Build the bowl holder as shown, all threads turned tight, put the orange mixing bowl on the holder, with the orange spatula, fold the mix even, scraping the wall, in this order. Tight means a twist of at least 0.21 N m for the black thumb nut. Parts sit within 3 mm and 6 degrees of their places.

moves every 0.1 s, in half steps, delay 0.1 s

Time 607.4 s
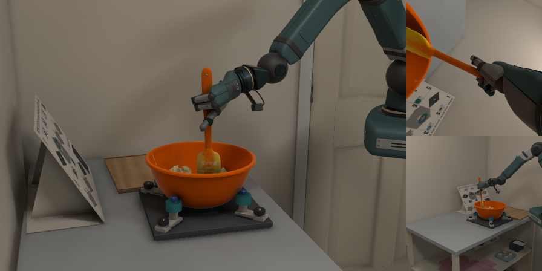C516 R488573560407531522477501403000t565595579i523546556m505545554e603495606

R485514431526484496500
R468536430529484494500
R451556453527488490500
R432558489520498487500
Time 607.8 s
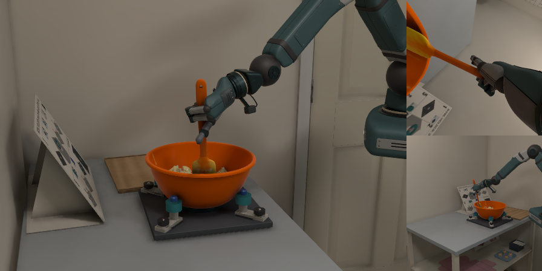C516 R482580548407531519487520403000t565595579i523546556m505545554e596502599

R416548517511506484500
R412532543503514482500
R414520563497520483500
R433510582490524487500
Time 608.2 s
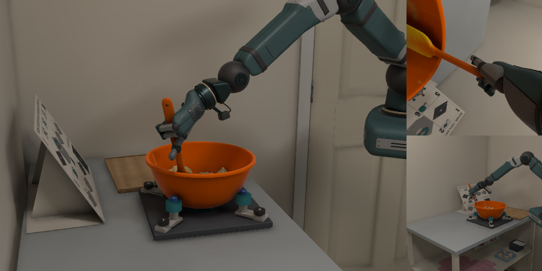C516 R466588554412540527483526405000t565595579i523546556m505545554e586510598

R451508595486526492500
R469508605485526498500
R486510606486524504500
R530508590492514517500
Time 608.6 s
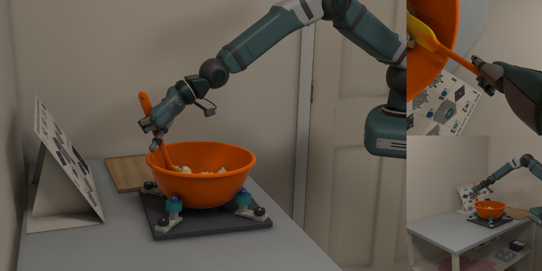C516 R457590574420548537467517407000t564597578i523546556m505545554e580515604

R574502569499504529500
R596500560505500530500
R594498559507500526500
R572486559510502515500
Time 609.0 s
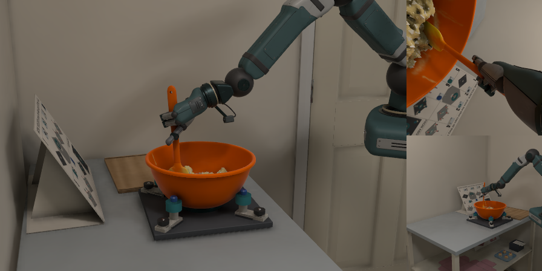C516 R472590588415535539461507408000t562598577i523546557m506544553e587506610

R551464555510504505500
R533436538
R520422513506498499500
R502438473503494498500
